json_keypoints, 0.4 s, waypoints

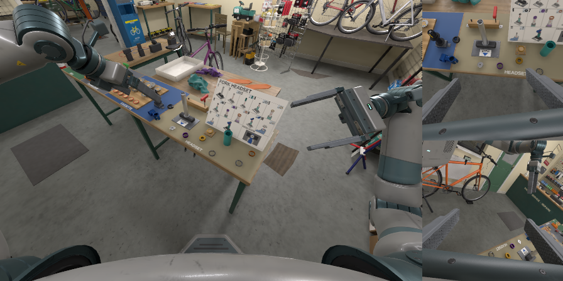R 431 -272 390, -9 96 -27, 89 19 40, 128. L 591 256 388, 53 -22 -82, -37 -93 0, 128. Base. Head 0 50. Camera 131 1 677, 64 0 -77, 0 -100 0
{"right": {"points": [441.9, -387.4, 422.4, 365.2, -286.6, 360.4, 497.6, -257.9, 420.0]}, "left": {"points": [527.2, 282.1, 486.0, 563.8, 187.4, 388.2, 618.8, 324.8, 387.8]}, "base": [0.0, 0.0, 0.000], "head": [0.000, 0.871]}

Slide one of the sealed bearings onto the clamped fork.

{"right": {"points": [442.2, -387.4, 422.3, 365.4, -286.7, 360.3, 497.8, -257.9, 419.9]}, "left": {"points": [527.4, 281.8, 486.0, 564.1, 187.2, 388.1, 619.1, 324.6, 387.7]}, "base": [55.7, 113.2, -0.197]}
